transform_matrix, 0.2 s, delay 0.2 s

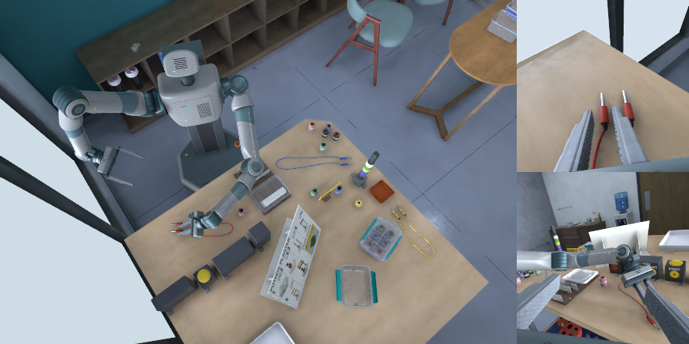R 411 -331 309, 50 84 -21, 78 -54 -33, 128. L 665 -216 28, -14 -73 -67, -98 18 0, 28. Base. Camera 1199 113 1786, -40 8 -91, 22 97 -2
right matrix: 0.386 0.776 0.498 0.411 -0.001 -0.539 0.842 -0.331 0.922 -0.326 -0.207 0.309; gripper: 0.128
left matrix: -0.119 -0.984 -0.136 0.665 -0.658 0.180 -0.731 -0.216 0.744 0.003 -0.669 0.028; gripper: 0.028
base: 0.000 0.000 0.000

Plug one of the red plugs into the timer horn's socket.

right matrix: 0.385 0.777 0.498 0.411 0.000 -0.540 0.842 -0.331 0.923 -0.325 -0.208 0.309
left matrix: -0.119 -0.984 -0.134 0.663 -0.658 0.179 -0.731 -0.225 0.743 0.001 -0.669 0.014
